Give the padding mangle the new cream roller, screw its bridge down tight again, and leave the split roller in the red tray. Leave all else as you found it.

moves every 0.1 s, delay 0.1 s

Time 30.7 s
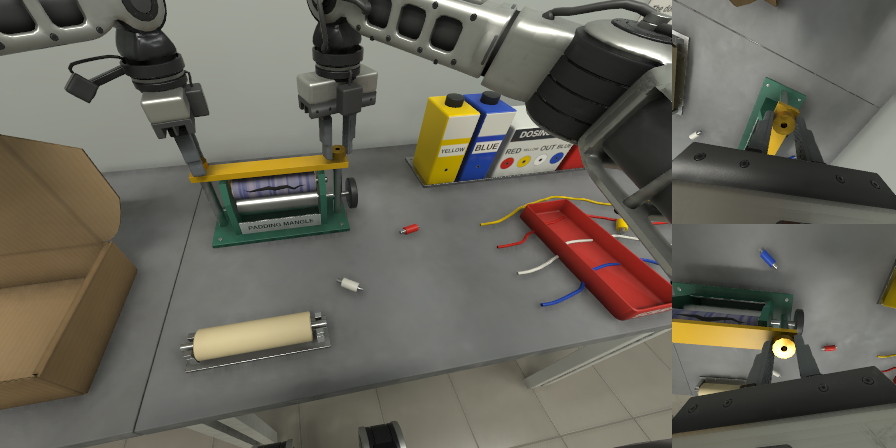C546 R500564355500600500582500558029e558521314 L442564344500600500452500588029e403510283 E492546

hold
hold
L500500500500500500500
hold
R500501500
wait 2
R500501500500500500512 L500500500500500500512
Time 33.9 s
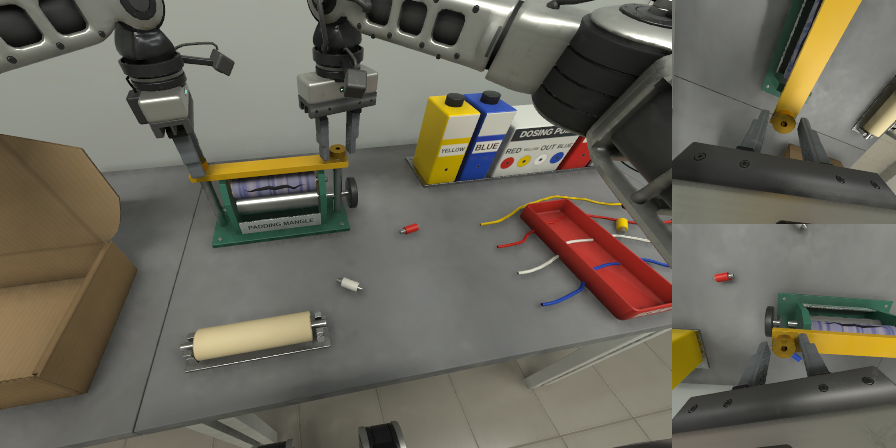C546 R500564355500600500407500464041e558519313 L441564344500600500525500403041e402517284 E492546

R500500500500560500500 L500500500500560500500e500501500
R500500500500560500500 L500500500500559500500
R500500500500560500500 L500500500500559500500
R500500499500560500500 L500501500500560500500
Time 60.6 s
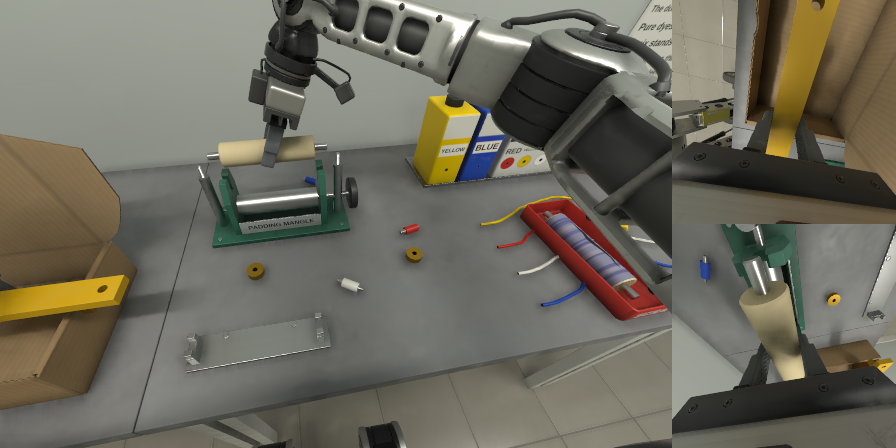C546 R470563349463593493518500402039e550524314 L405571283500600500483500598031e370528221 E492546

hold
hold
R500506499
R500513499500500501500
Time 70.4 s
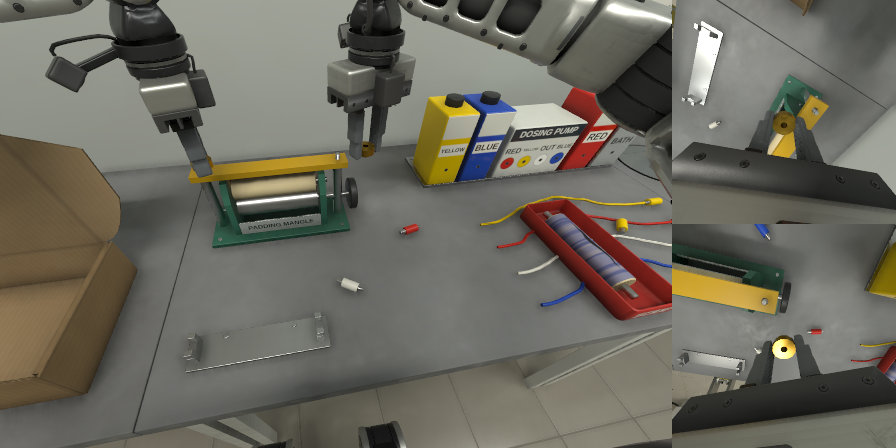C546 R509557347500600499580501560029e572519311 L448557336501600500452501588029e402506280 E492546

R477509521501487500500 L485508521501485501500
R490514510501494500500 L493514509501493500500
R498512504501498500500 L498510503
hold
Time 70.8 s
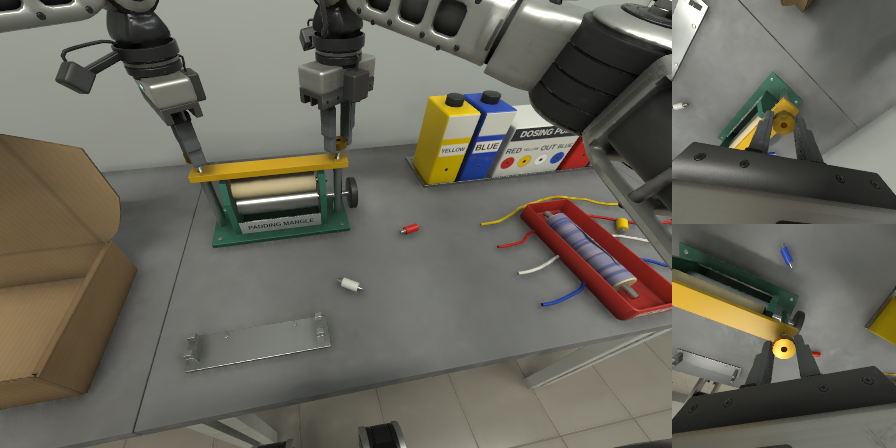C546 R500561354500600499569500572029e558519313 L442561344500600500435500576029e404507282 E492546

hold
hold
R500503499 L501503500
R500505499500504500500 L501506500500504500500
R500505500500525500500 L501506499500524501500
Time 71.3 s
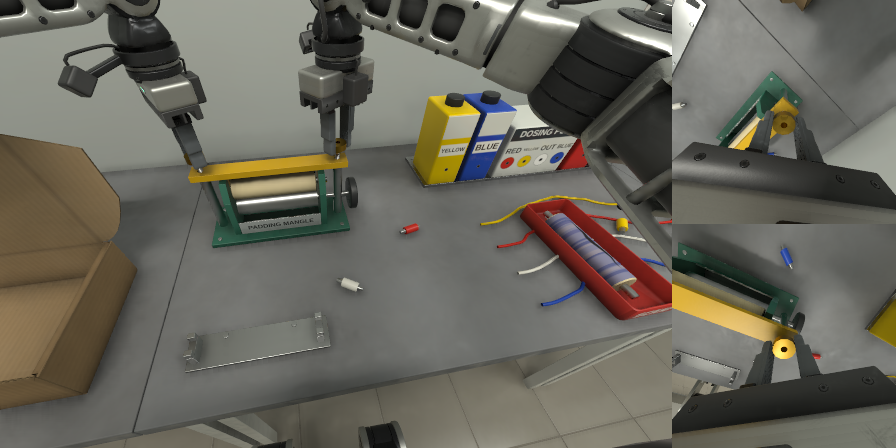C546 R500561355500600500569500573029e558520314 L442561344500600500436500576029e404508283 E492546

R500504500500547500500 L500503500500547500500e499504501
R500503500500557500500 L500502500500557500500
R501502500500559500500 L500502500500559500500
R500502499500559500500e502497499 L500503500500560500500e499506501
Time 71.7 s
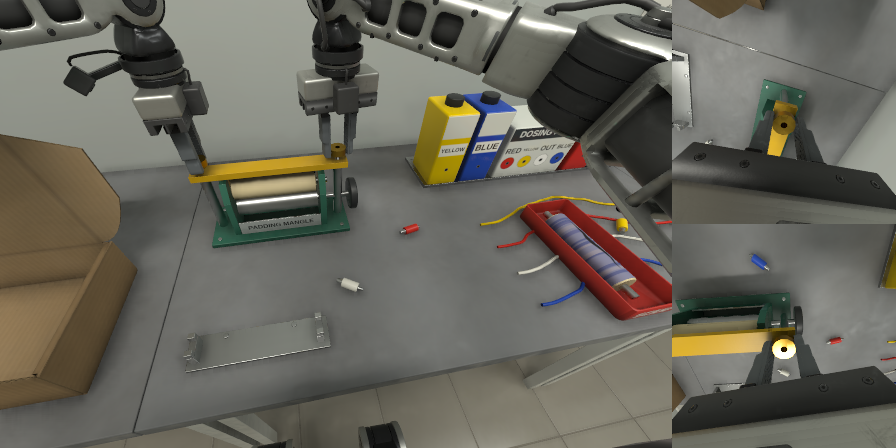C546 R500563355500600500597500523029e558520314 L442563344500600500487500599029e403510283 E492546

R500502500500559500500 L500502500500560500500
R500502499500560500500 L500502500500559500500
R500502499500560500500 L500503500499559500500e500504501
R500503499500560500500 L500503500500560500500
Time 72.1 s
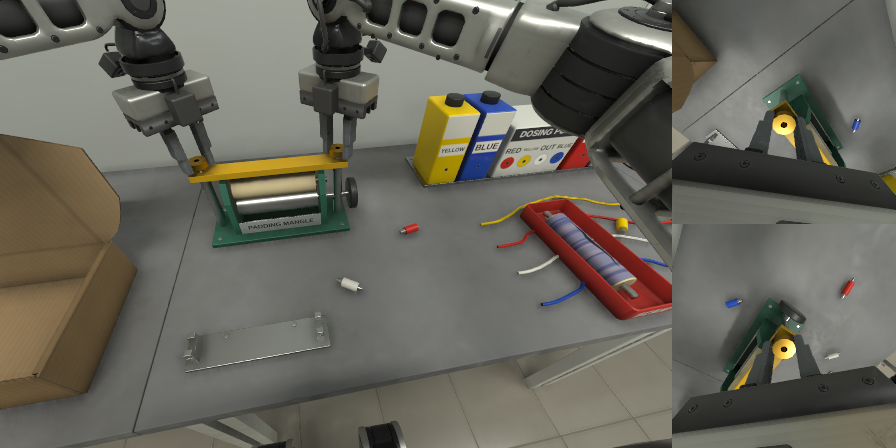C546 R500564355500600500579500439029e558519314 L442564344500600500569500572029e403513284 E492546

R500503499500560500500 L500503500500560500500
R500503499500560500500 L500503500500560501500e500504501
R500503500500559500500 L500503500500560501500
R500503500500559500500 L500503500499560500500
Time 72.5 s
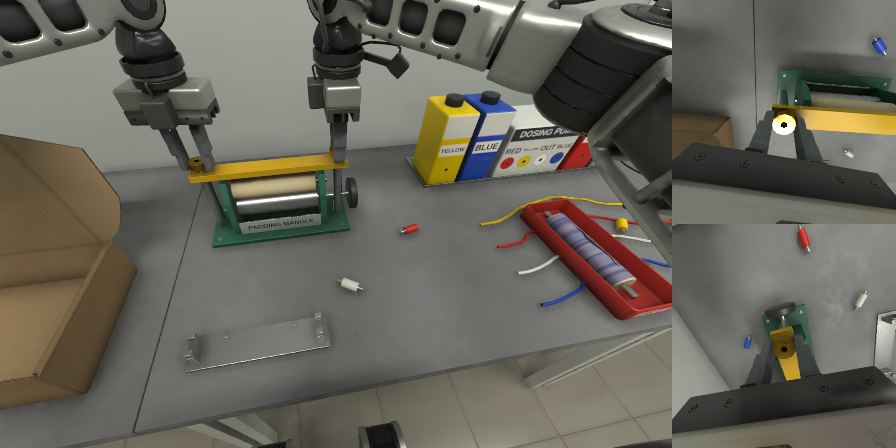C546 R500564355500600500502500400029e558519314 L442564344500600500600500492029e402514284 E492546

R500503500500560500500 L500503500499560500500e500504501
R500503500500560500500 L500503500500560500500
R500503500500560500500 L500503500500560500500
R500503500500560500500 L500503500500560501500e500504501
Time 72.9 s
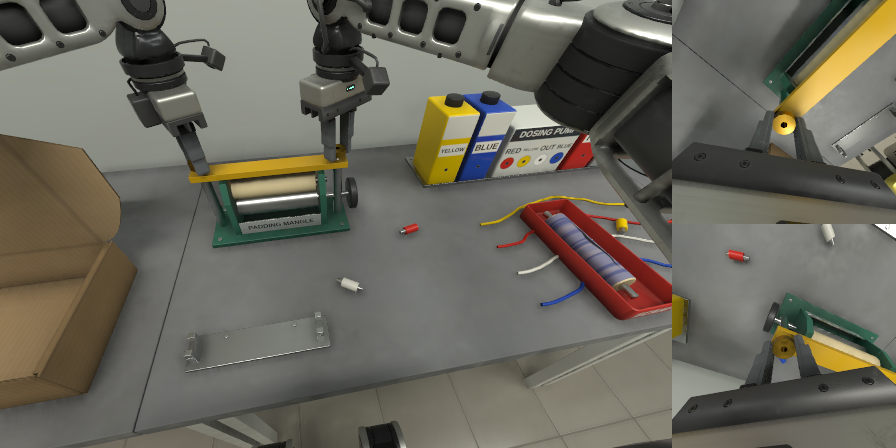C546 R500564355500600500424500435029e558518313 L442564344500600500556500417029e402516284 E492546

R500503500500560500500 L501503500500560501500
R500503500500560500500 L501503500500560500500e500501500
R500503500500560500500e501495499 L501503500500560500500
R500503500500559500500 L500503500500560500500
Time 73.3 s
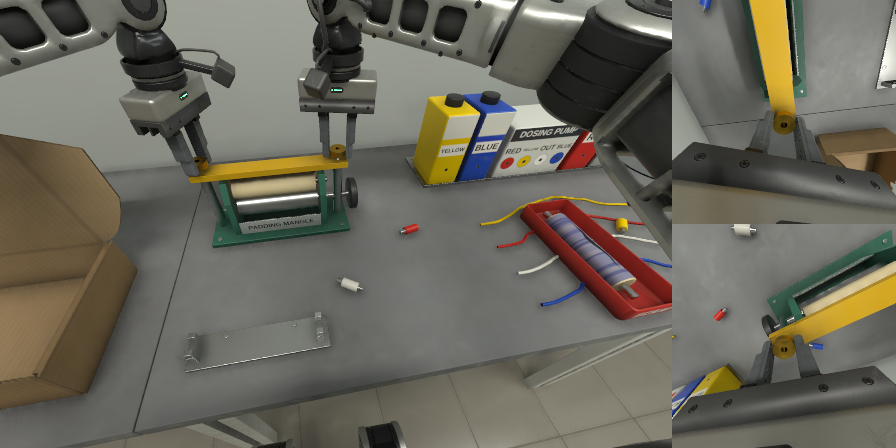C546 R500564355500600500402500519029e559517313 L442564344500600500471500404028e402517284 E492546

R500503500500559500500 L500503500500560500500
R500503500500560500500 L500503500500560500500
R500503500500560500500 L500503500500560500500e500503501
R500503500500560500500 L500503500500559500500
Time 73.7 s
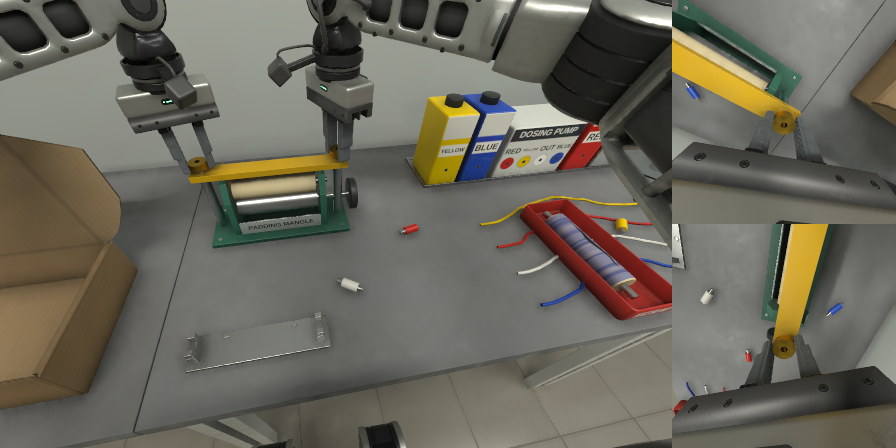C546 R500564355500600500453500588029e558515313 L442564344500600500407500463028e402519285 E492546

R501503500500556500500 L500503500500555500500
R501503500500535500500 L500503500500535500500
R501503500500513500500 L500503500500513500500
hold
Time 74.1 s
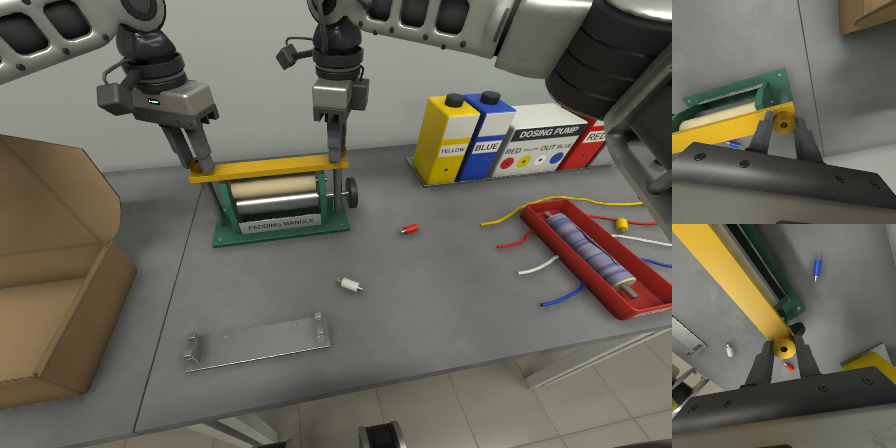C546 R500564355500600500524500597029e558514313 L442564344500600500406500535028e402520285 E492546

hold
R500503499500499500512 L500503500499500501512
hold
R501501501500500500500 L500503500500500500500
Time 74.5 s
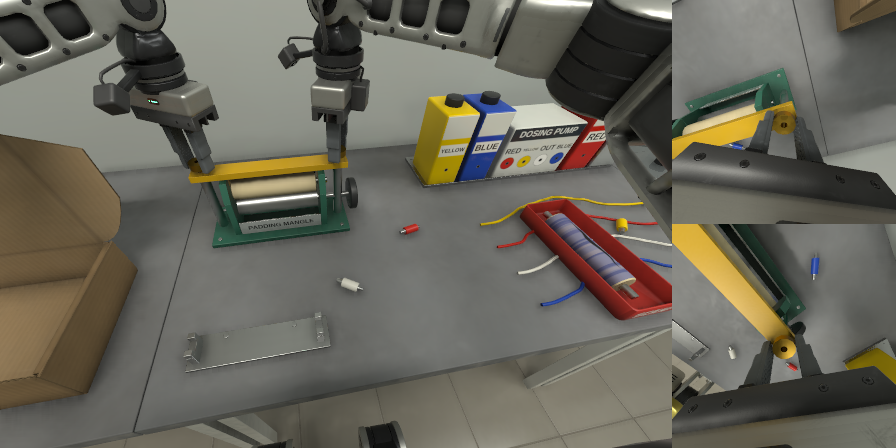C546 R500564354500600500527500596042e559514313 L442564344500600500407500537030e402520285 E492546

hold
R500500500500496500500 L500499499500495500500
R500500500500475500500 L500500500500475500500e500495499
R500500500500453500500 L500500500500453500500
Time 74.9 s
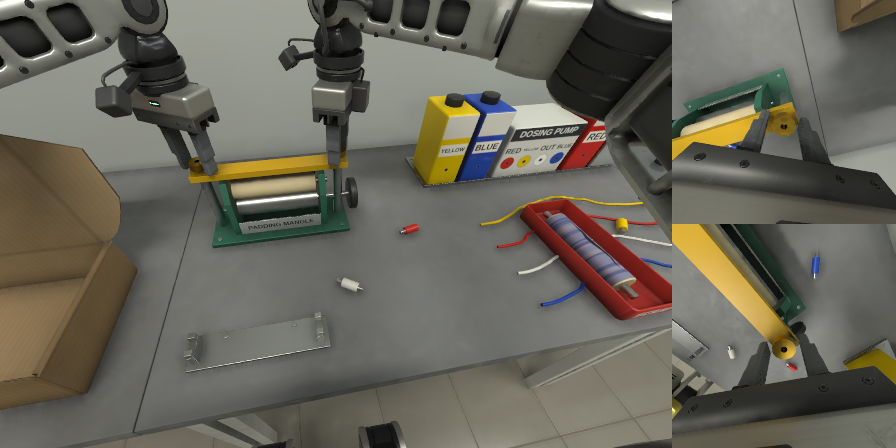C546 R500565354500600500525500597041e559515313 L442565344500600500406500535040e402520285 E492546

R500500500500442500500 L500499500500442500500
R500500500500440500500 L500500500500441500500e500496499
R500500500500440500500 L500500500500441500500
R500500500500441500500 L500500500500440500500
